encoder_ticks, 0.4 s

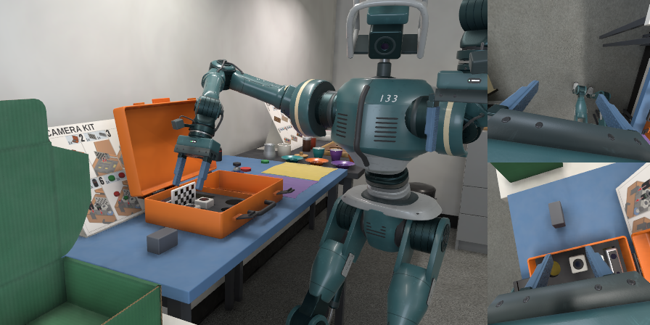R joints -49 120 42 112 -92 51 37, 503 -292 128, 43 9 -90, 23 -97 1, 62. L joints -30 134 37 85 127 -92 21, 461 351 299, 0 0 -100, 0 -100 0, 110. Torso joints 346. Base. Camera 1197 534 417, -72 -66 -21, -67 74 1
1486,3417,2528,3326,996,2630,2468,62,1706,3571,2472,3020,3489,1007,2288,110,346,0,0,2048

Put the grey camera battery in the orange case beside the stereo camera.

1422,3550,2519,3206,983,2504,2523,62,1706,3572,2473,3017,3491,1005,2287,110,345,0,0,2048
